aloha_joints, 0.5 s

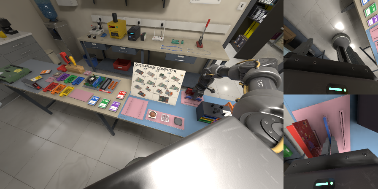R joints 82 68 -122 67 -52 11 44, 420 -661 39, 0 0 -100, -77 64 0, 5. L joints -30 139 34 102 -73 38 136, 478 416 438, 0 0 -100, 0 -100 0, 110. Torso joints 872. Base. Camera 121 -30 703, 59 -25 -77, -39 -92 0
[-0.523, 2.430, 0.595, 1.786, -1.268, 0.670, 2.369, 1.00, 1.430, 1.187, -2.122, 1.176, -0.912, 0.197, 0.764, 0.04, 0.872, 0.000, 0.000, 0.000]

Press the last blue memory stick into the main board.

[-0.524, 2.431, 0.595, 1.784, -1.267, 0.671, 2.368, 1.00, 1.656, 1.312, -2.050, 1.441, -1.182, 0.076, 0.782, 0.00, 0.872, 0.000, 0.000, 0.000]
